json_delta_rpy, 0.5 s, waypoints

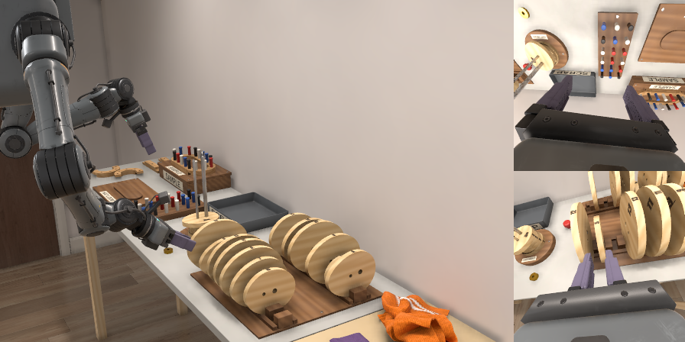R 331 -227 128, 81 16 -57, 18 -98 -2, 24. L 336 300 260, 34 0 -94, 0 100 0, 94. Base. Camera 7 -1783 818, 30 90 -30, 94 -33 -4

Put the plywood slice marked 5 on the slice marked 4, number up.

{"right": {"position": {"x": 54.5, "y": 8.2, "z": -40.3}, "rotation": {"roll": -0.8, "pitch": -0.4, "yaw": -0.1}}, "left": {"position": {"x": 0.1, "y": 0.1, "z": 0.0}}, "base": {"forward": 0.1, "left": 0.2, "turn_left": 0.0}}
